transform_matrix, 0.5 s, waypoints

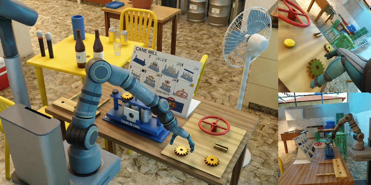R 364 -296 39, 0 0 -100, 12 -99 0, 81, tips 13 -9 104, 18 87 105, 4 88 105. Base. Camera -652 -720 985, 72 46 -52, 53 -85 0
matrix: 0.993 0.117 0.002 0.364 0.117 -0.993 0.000 -0.296 0.002 0.000 -1.000 0.039; gripper: 0.081; thumb: 0.013 -0.009 0.104; index: 0.018 0.087 0.105; middle: 0.004 0.088 0.105
base: 0.000 0.000 0.000

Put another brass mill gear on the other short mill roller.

matrix: 0.993 0.118 0.002 0.365 0.118 -0.993 0.000 -0.296 0.002 0.001 -1.000 0.019; gripper: 0.069; thumb: 0.013 0.001 0.104; index: 0.018 0.081 0.106; middle: 0.004 0.082 0.105
